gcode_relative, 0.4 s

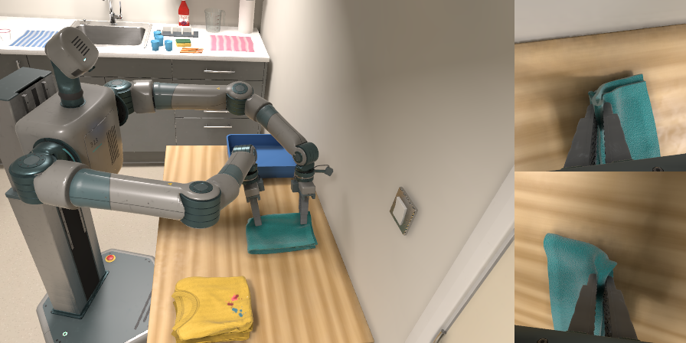R 634 57 837, 28 -15 -95, -25 94 -22, 10. L 795 105 835, 13 -20 -97, 26 -94 23, 9. Base. Camera 704 -914 1798, -7 79 -61, 98 16 8

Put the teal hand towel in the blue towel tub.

T1 G91 G1 X0.6 Y-2.9 Z25.0 A1.3 B0.1 C-1.1 S5.4
T2 G91 G1 X1.5 Y-6.3 Z25.8 A1.5 B0.4 C-1.2 S5.1
